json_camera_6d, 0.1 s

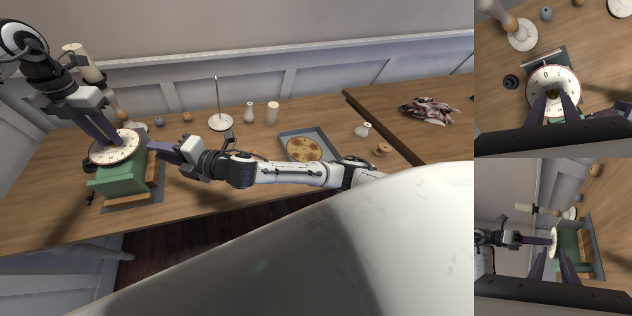R -223 -21 440, -90 -19 40, 19 64 74, 30. L -385 -51 483, 0 58 81, 100 0 0, 34. Base. Head -22 54. Camera 532, 0 -59 -81
{"right": {"position": [-0.223, -0.021, 0.440], "rotation": [0.395, -0.744, 0.538, 0.193, 0.640, 0.744], "gripper": 0.030}, "left": {"position": [-0.385, -0.051, 0.483], "rotation": [0.000, -0.811, 0.585, 1.000, 0.000, 0.001], "gripper": 0.034}, "base": [0.000, 0.000, 0.000], "head": [-0.383, 0.944]}

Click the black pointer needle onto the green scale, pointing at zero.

{"right": {"position": [-0.223, -0.021, 0.440], "rotation": [0.395, -0.744, 0.538, 0.193, 0.640, 0.744], "gripper": 0.030}, "left": {"position": [-0.385, -0.056, 0.477], "rotation": [-0.001, -0.811, 0.584, 1.000, -0.001, 0.001], "gripper": 0.034}, "base": [0.000, 0.000, 0.000], "head": [-0.383, 0.943]}
